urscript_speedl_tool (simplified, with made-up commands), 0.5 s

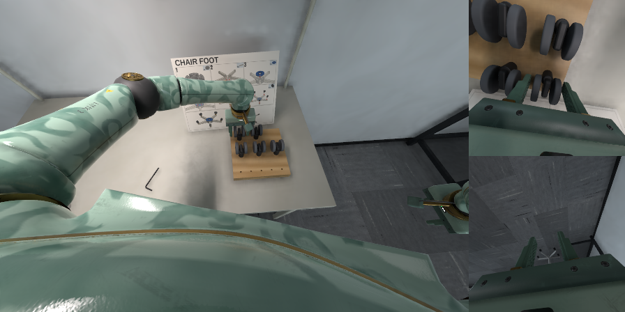R 578 492 66, 37 93 2, -5 0 100, 42. L 21 555 402, 0 100 -3, -100 0 -8, 62. Base. Camera 616, 0 89 46, 100 0 0

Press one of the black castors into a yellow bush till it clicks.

right: speedl(in_tool([0.000, 0.000, 0.000, 0.00, 0.00, 0.00]), a=5)
right: rq_move(158)
left: speedl(in_tool([0.001, -0.001, 0.001, 0.00, 0.01, 0.00]), a=5)
left: rq_move(171)
set_base([0.000, 0.000, 0.000])
